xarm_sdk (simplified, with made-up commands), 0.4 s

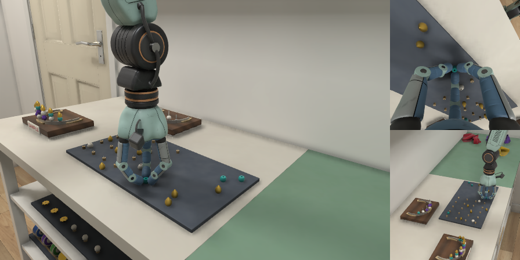R 366 -36 22, 1 0 -100, -25 97 -1, 10, tips 0 -14 145, 11 6 145, -10 6 145. Base. Camera 57 -414 303, 72 60 -35, 65 -76 4
arm.set_servo_cartesian([365.9, -35.5, 21.6, -179.6, 0.6, -165.8])
arm.set_gripper_position(62)
arm.move_thumb(0.0, -14.4, 145.4)
arm.move_index(11.2, 6.3, 144.8)
arm.move_middle(-10.5, 6.1, 145.1)
base.move(0.0, 0.0, 0.0)

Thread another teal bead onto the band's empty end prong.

arm.set_servo_cartesian([377.1, -27.5, 46.0, -179.6, 0.6, -163.8])
arm.set_gripper_position(48)
arm.move_thumb(0.0, -13.8, 145.1)
arm.move_index(10.0, 5.8, 144.3)
arm.move_middle(-9.4, 5.9, 144.4)
base.move(-0.1, 0.2, 0.0)
